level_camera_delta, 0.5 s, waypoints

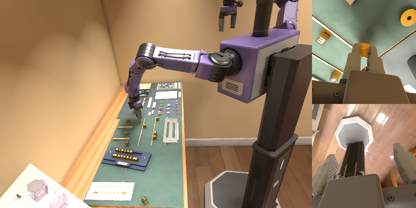R 414 231 1244, 0 100 0, 83 0 55, 94. L -186 667 1021, 4 100 2, -46 0 89, 15. Base. Camera 729, -6 50 86, 99 11 0

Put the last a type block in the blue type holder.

R500500500 L491497498543457446485 B500500500
